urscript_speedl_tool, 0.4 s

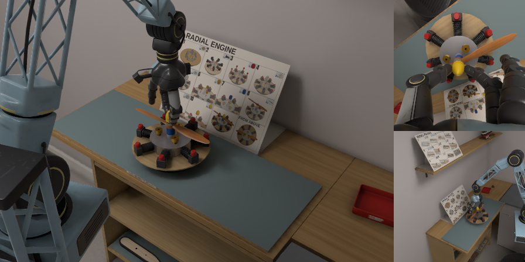R -71 774 1158, 2 100 -2, -34 2 94, 24, tips 0 -28 175, 30 96 176, 0 20 178, -30 95 176. Base. Camera 1844, 1 59 81, 100 -1 0

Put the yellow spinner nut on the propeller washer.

speedl(in_tool([-0.006, -0.002, 0.001, 0.02, 0.03, 1.70]), a=5)
rq_move(239)
set_thumb([0.000, 0.000, 0.000])
set_index([0.000, 0.000, 0.000])
set_middle([0.000, 0.000, 0.000])
set_ring([0.000, 0.000, 0.000])
set_base([0.000, 0.000, 0.000])
